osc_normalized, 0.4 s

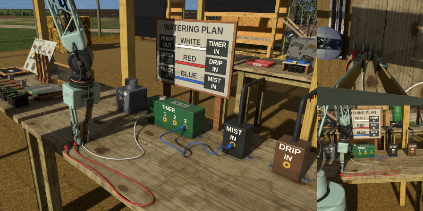R 362 -533 27, 13 10 -99, 59 -81 0, 24. Base. Camera -683 -699 538, 93 -14 -34, -14 -99 1

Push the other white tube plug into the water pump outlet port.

[0.000, 0.000, 0.000, 0.003, 0.000, 0.003, 1.00, 0.000, 0.000, 0.000]
